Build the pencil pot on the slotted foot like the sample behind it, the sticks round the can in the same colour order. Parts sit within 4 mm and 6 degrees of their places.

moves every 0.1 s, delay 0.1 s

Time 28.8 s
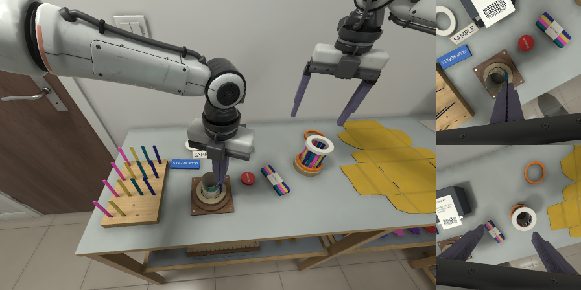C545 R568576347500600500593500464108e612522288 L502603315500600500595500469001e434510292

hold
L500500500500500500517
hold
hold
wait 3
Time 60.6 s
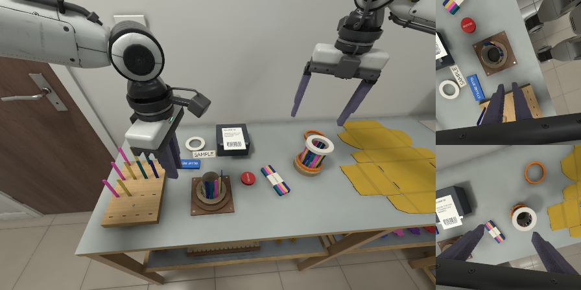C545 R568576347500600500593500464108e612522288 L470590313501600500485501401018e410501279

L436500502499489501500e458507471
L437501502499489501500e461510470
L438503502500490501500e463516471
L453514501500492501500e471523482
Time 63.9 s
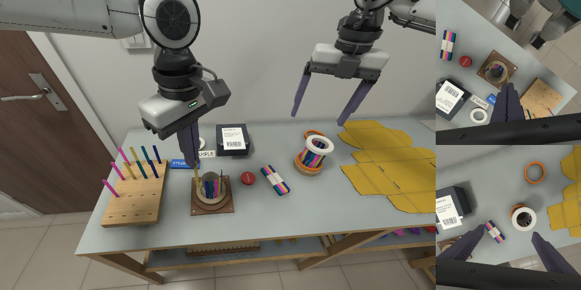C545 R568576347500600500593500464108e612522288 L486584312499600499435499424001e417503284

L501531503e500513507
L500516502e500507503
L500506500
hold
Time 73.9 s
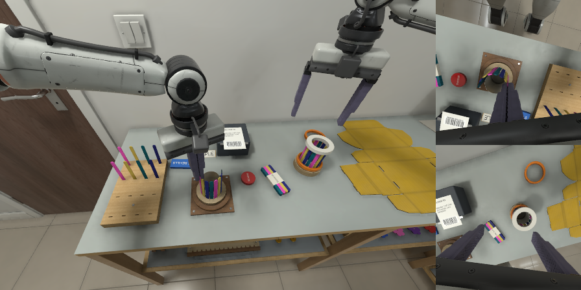C545 R568576347500600500593500464108e612521288 L487602317500600500411500455001e419516291

hold
hold
hold
L500496500500499500500e501495499
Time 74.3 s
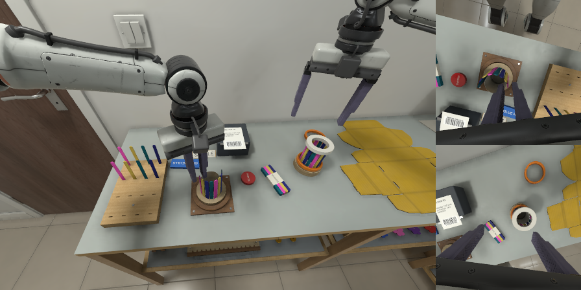C545 R568576347500600500593500464108e612521288 L487602317500600500411500455018e419516291

L499484500500496500500e500488496
L495473502500490500500e496485493
L481472505500478500500e486485488
L465479509500468500500e476487484
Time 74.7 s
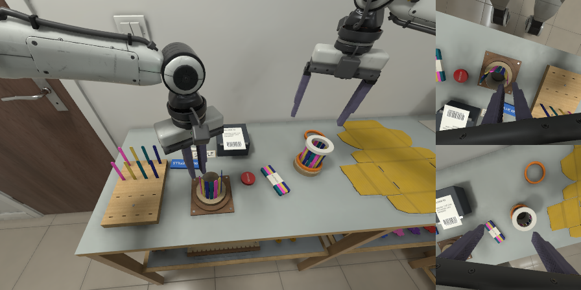C545 R568576347500600500593500464108e612522288 L486596317500600500414500448018e418512289

L452490512500465500500e468494483
L445497514500465500500e466498482
L442500515499464501500e468500481
L443501515499464501500e472502482
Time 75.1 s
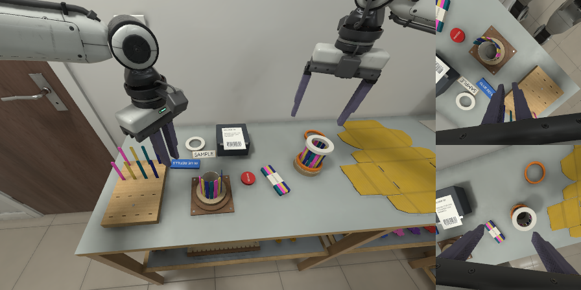C545 R568576347500600500593500464108e612522288 L466590322501600500452501413018e405509281

L445503514500465501500e475503483
L453509512500469501500e480505486
L471521508500482501500e489509495
L487529504500494501500e495511502
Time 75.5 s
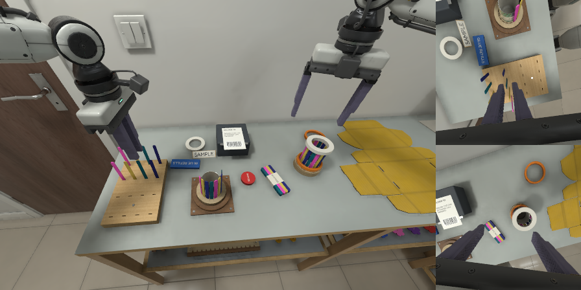C545 R568576347500600500593500464108e612522288 L443592329501600500503500400018e393510274

L496528501e499510505
L500521500
L501511500
hold
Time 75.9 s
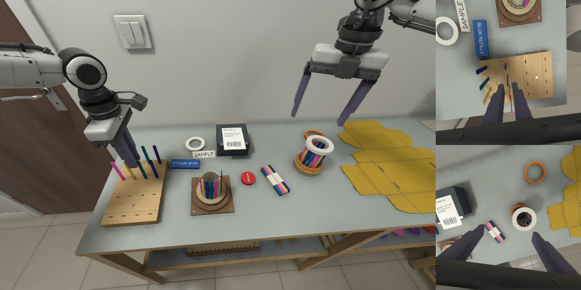C545 R568576347500600500593500464108e612522288 L439604330500600499509499400018e392515275

hold
L500500499500500500482
hold
L500500500
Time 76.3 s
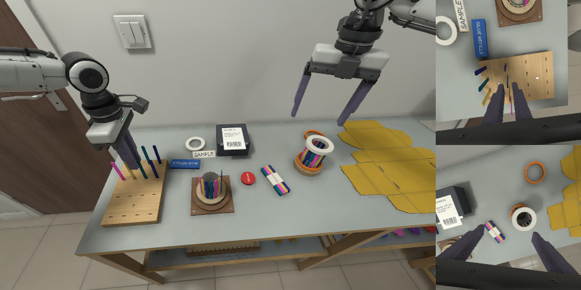C545 R568576347500600500593500464108e612522288 L439604329500600500508500400018e392515275

hold
hold
hold
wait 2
L500499500
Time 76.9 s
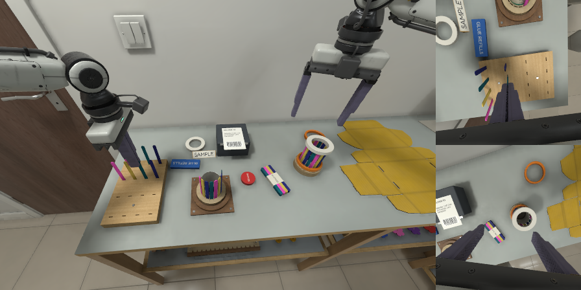C545 R568576347500600500593500464108e612522288 L439604329500600500508500400001e392515275

L500489500
L500474500
L500458500500510500500e500484491
L500446500500525500500e501482490
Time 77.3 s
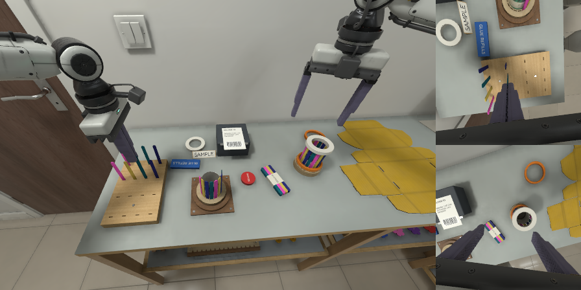C545 R568576347500600500593500464108e612522288 L439596329500600500506500400001e392513274

L502442500500534500500e502484492
L504445499500537500500e505486496
L518459496499539500500e511489502
L536477493499539500500e518492510
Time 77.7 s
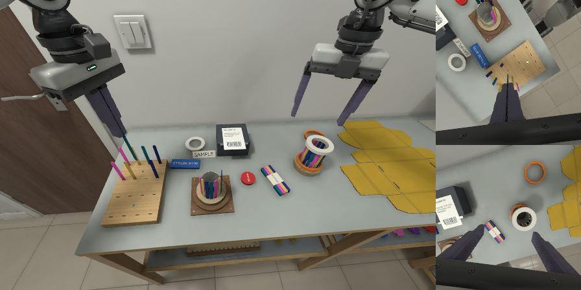C545 R568576347500600500593500464108e612521288 L440574329500600500462500407001e393506271

L550491491500539500500e524494516
L556497489500539500500e529496519
L557501488500539500500e531499520
L556504489500539499500e532502519
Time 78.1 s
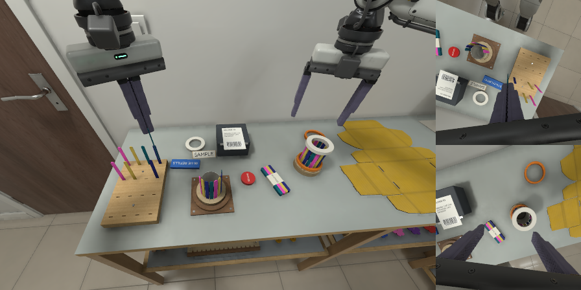C545 R568576347500600500593500464108e612521288 L463568325499600500412499452001e403503277

L548517491500531499500e528507518
L537533494500521499500e522513517
L523545496500511499500e513518515
L512550499e506521513
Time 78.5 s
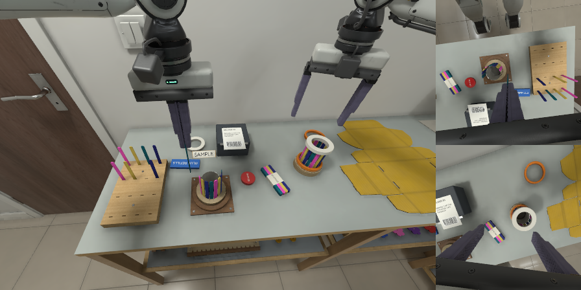C545 R568576347500600500593500464108e612521288 L483578321499600499400499493001e416506285

L505543500500500499500e502520510
L503531500e501514506
L501517500
L500506500
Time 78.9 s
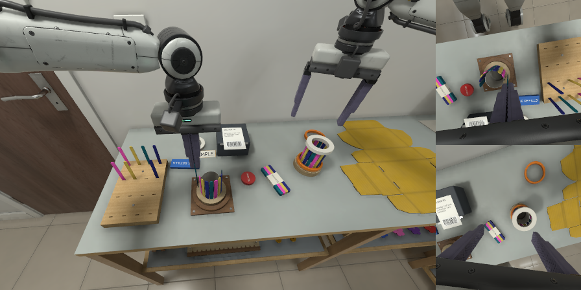C545 R568576347500600500593500464108e612521288 L485595321500600499400500494001e418514290

hold
hold
hold
L502500501
L504502501
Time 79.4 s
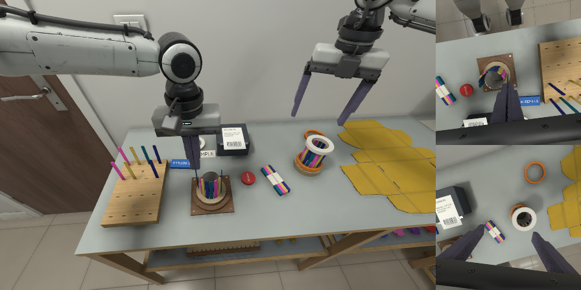C545 R568576347500600500593500464108e612521288 L485595321500600499400500493001e418515290

L504503500
L503503499
L501503499
L500505499
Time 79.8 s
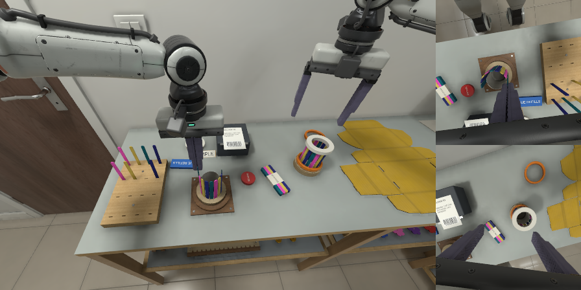C545 R568576347500600500593500464108e612521288 L487597321500600499400500493001e419515290

L500505500
L500505500
L500505500
L500506500
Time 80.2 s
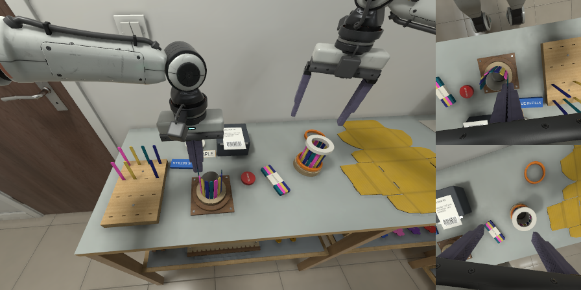C545 R568576347500600500593500464108e612521288 L487599321500600499400500493001e419516291

L500505500
L500505500
L500505500
L500505500
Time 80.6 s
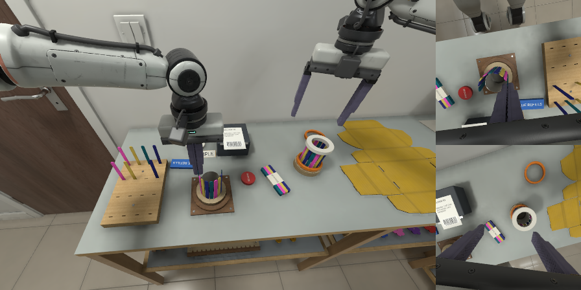C545 R568576347500600500593500464108e612521288 L487601321500600499400500493001e419518291

L500504500
hold
hold
hold
L500500500500500500517
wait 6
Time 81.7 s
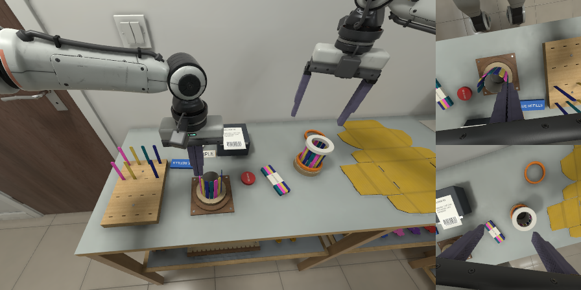C545 R568576347500600500593500464108e612521288 L487602321500600499400500493001e419518292

hold
hold
hold
L500494500500499500500
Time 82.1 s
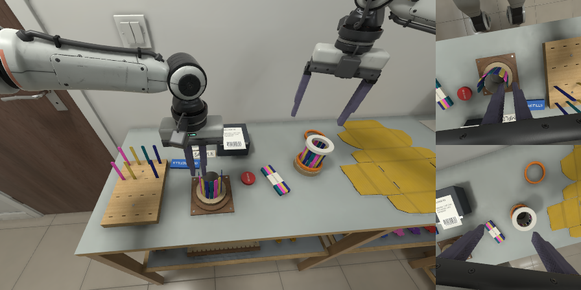C545 R568576347500600500593500464108e612521288 L487602321500600499400500493018e419518292

L499480500500495500500e500487496
L491471501500487500500e494482492
L476473503500474501500e482483487
L460482504500465500500e471487483
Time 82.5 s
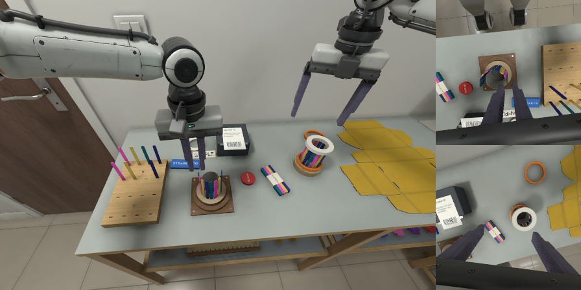C545 R568576347500600500593500464108e612522288 L485595321500600500401500483018e418514290

L447492506500462500500e463492479
L440498507500462500500e461497477
L439500506499462501500e463500476
L439500506499462501500e467501476
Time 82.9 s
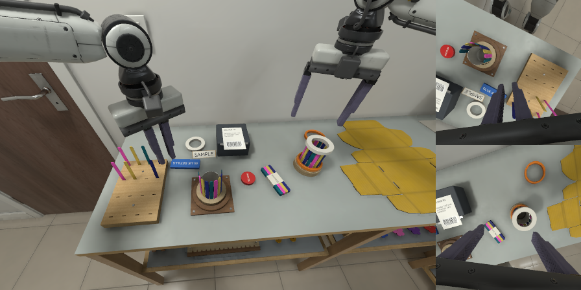C545 R568576347500600500593500464108e612522288 L467590323501600500421501439018e402510280

L439500507500462501500e470502475
L439501507500462501500e473504476
L441503507500462501500e477505478
L452510505500468501500e483507485
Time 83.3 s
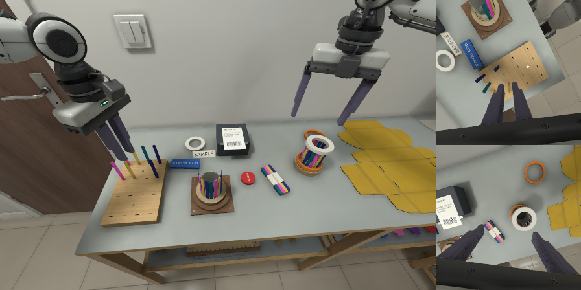C545 R568576347500600500593500464108e612521288 L436590326501600500476500403018e388511269

L471522503500482501500e490510494
L487530502500494501500e496511502
L496529501500499501500e498512504
L500520500e498511503
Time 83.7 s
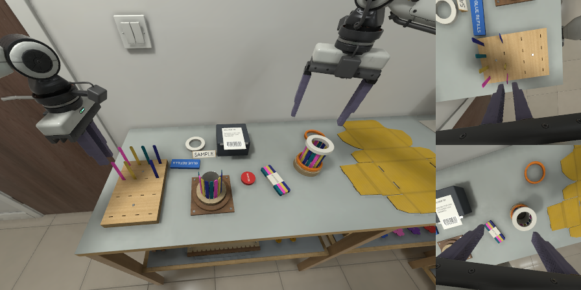C545 R568576347500600500593500464108e612522288 L421599328500600500508500400018e383516265

L501509500
hold
hold
hold
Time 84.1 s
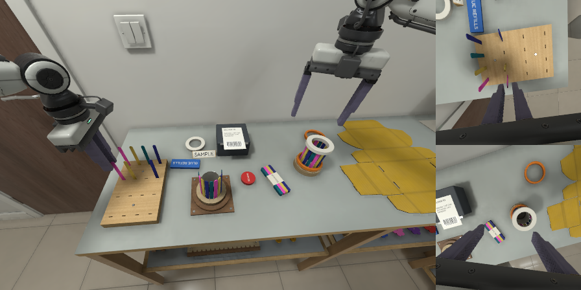C545 R568576347500600500593500464108e612521288 L421604328500600500508500400018e382519266

L500500500500500500482
hold
hold
hold
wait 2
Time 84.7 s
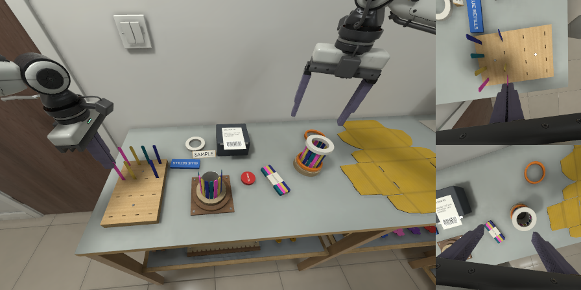C545 R568576347500600500593500464108e612521288 L421604328500600500508500400001e382519266

L500493500
L500479500
L500463500500503500500
L500450500500509500500
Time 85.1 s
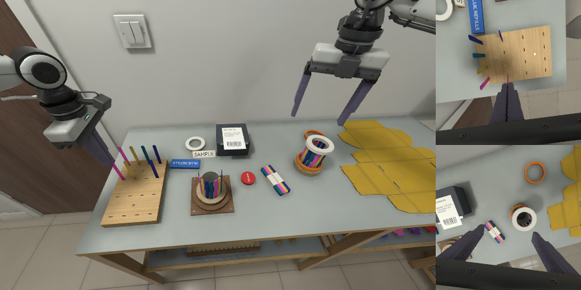C545 R568576347500600500593500464108e612521288 L421600328500600500508500400001e382517266

L501443500500514500500e505480494
L505441500499518500500e509478497
L518451500499520500500e514481504
L539472500500520500500e520485513
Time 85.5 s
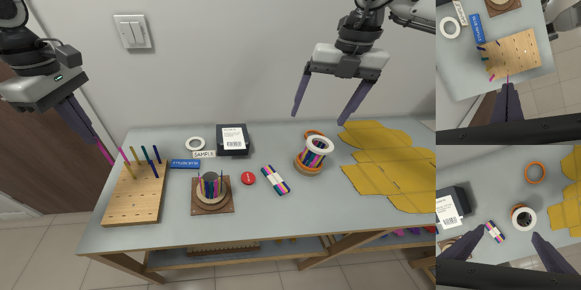C545 R568576347500600500593500464108e612521288 L422576328500600500488500401001e384509263

L554489500500520500500e525489520
L560497501500519500500e530491524
L560500501500518500500e533493524
L560500500500518499500e535495524
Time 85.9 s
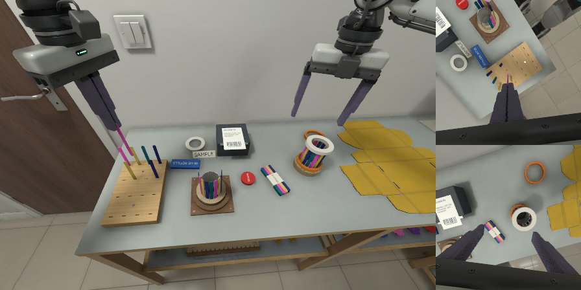C545 R568576347500600500593500464108e612522288 L443568328500600500458500409001e395504271

L561500500500519499500e538497523
L561500501500519499500e541498522
L561500501500518499500e544500520
L560500500500518499500e546501517
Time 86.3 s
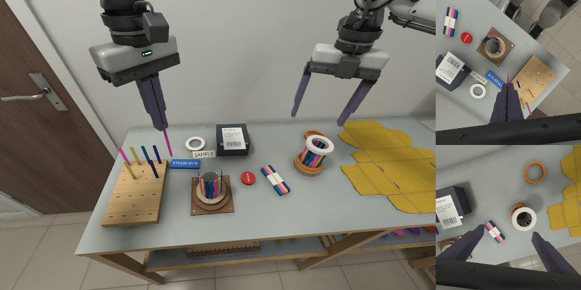C545 R568576347500600500593500464108e612522288 L471568328500600499434499425001e413502281

L560500500500518499500e548503514
L560500501501518499500e551506512
L550512499501516499500e541510510
L528533496501511500500e518515509
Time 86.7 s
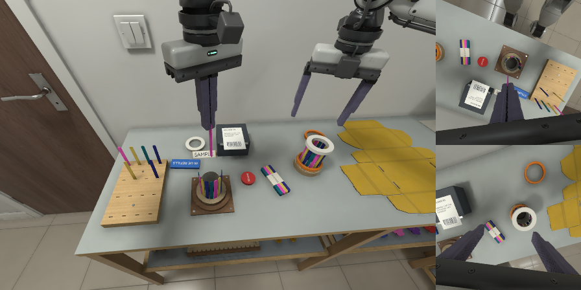C545 R568576347500600500593500464108e612521288 L498568328500600499415499447001e435503288

L507547495501506499500e498518509
L494550494500502499500e487518508
L490543495e487515506
L493532497
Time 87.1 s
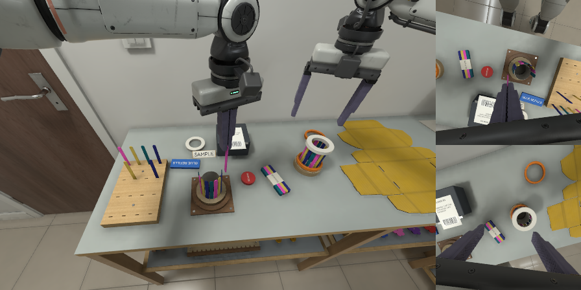C545 R568576347500600500593500464108e612521288 L504586326500600499410500457001e438511292

L497520499
L499509500
hold
hold
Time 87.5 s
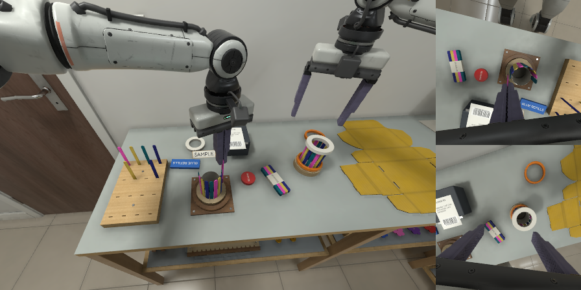C545 R568576347500600500593500464108e612521288 L502596325500600499410500456001e436515293

L499499500
L498500499
L496501499
L496502498
L498503497
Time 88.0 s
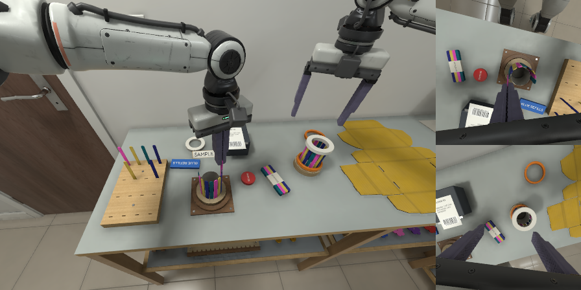C545 R568576347500600500593500464108e612521288 L501596325500600500410500456001e435515293

L500504498
L500505499
L500505500
L500505500
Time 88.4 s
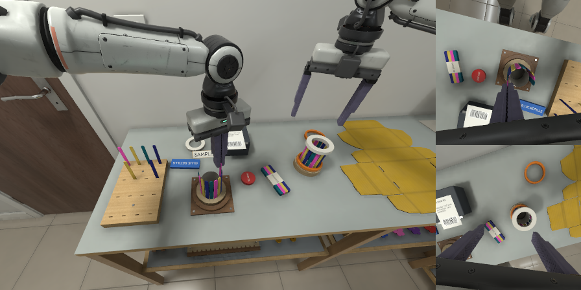C545 R568576347500600500593500464108e612521288 L501597324500600500410500456001e434515293

L500505500
L500506500
L500506500
L500505500
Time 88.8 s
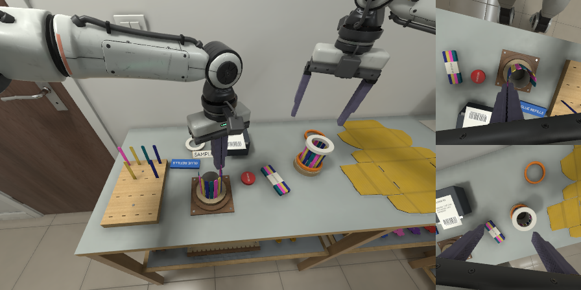C545 R568576347500600500593500464108e612521288 L501600324500600499410500456001e434517294

L500505500
L500505500
L499504500
hold
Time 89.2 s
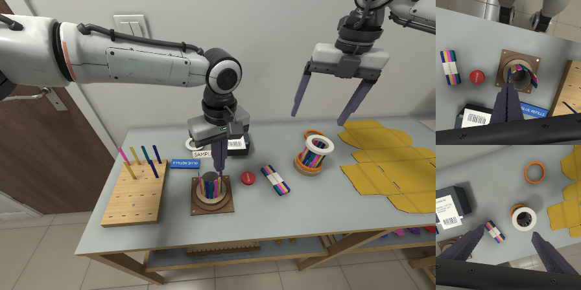C545 R568576347500600500593500464108e612521288 L501602324500600499410500456001e434518294

hold
L500500500
hold
L500500500500500500517
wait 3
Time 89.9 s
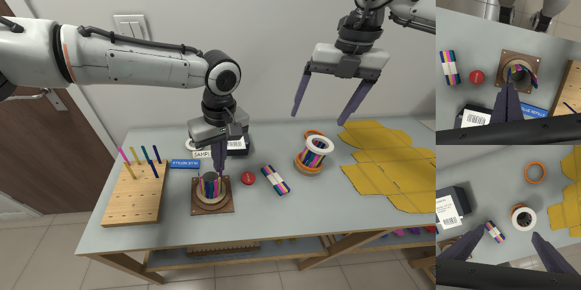C545 R568576347500600500593500464108e612521288 L501602324500600499410500456001e434518294

hold
hold
L500492500500498500500e501493498
L499477500500496500500e500485495
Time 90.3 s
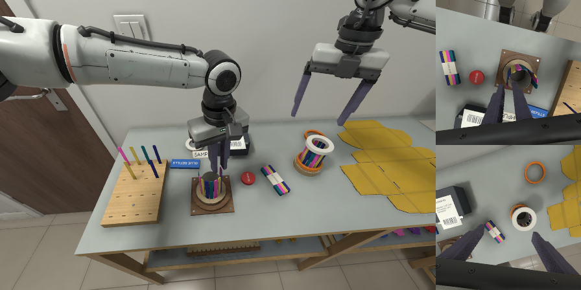C545 R568576347500600500593500464108e612521288 L501602324500600499410500456018e434518294

L486470501500488500500e489481492
L465475502500477500500
L448484503500471500500
L441493504500471500500e455491483
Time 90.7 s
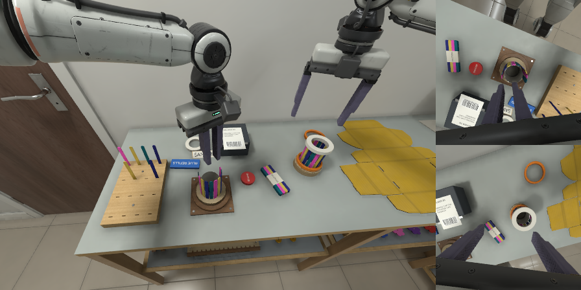C545 R568576347500600500593500464108e612522288 L493592325500600500421500439018e427511291

L439499504499473501500e457493481
L438500504499473501500e459497480
L438500504500473501500e460499478
L438500504500473501500e463501476
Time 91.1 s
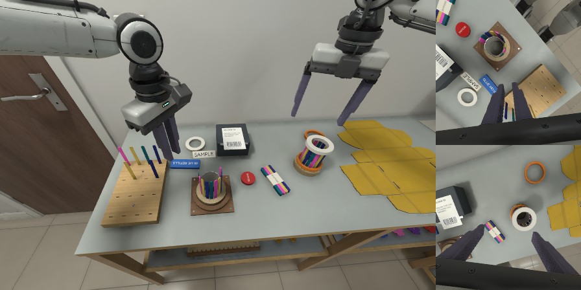C545 R568576347500600500593500464108e612522288 L466590327501600500454500411018e407508282

L438501503499473501500e467502476
L439502503499472501500e470504476
L450510503500477501500e477507483
L469524502500487501500e486511493
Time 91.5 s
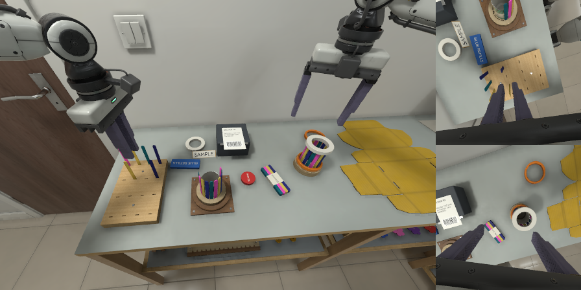C545 R568576347500600500593500464108e612522288 L442590328501600500490500400018e391509271

L486532501500495501500e493516502
L496529501e495518504
L500519501e497514504
hold
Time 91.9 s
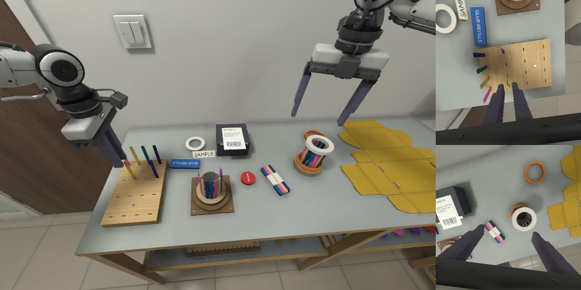C545 R568576347500600500593500464108e612522288 L430601329500600500508500400018e387516270

L501501500
hold
L500500500
L500500500500500500482
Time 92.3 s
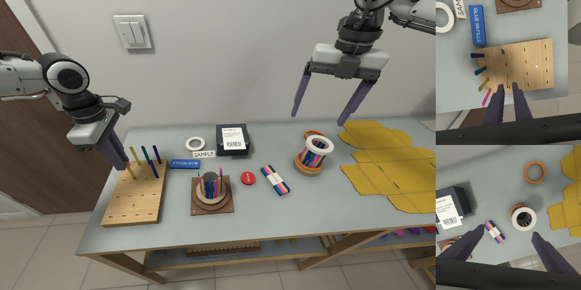C545 R568576347500600500593500464108e612522288 L430604329500600500508500400018e386518271

hold
hold
hold
hold
hold
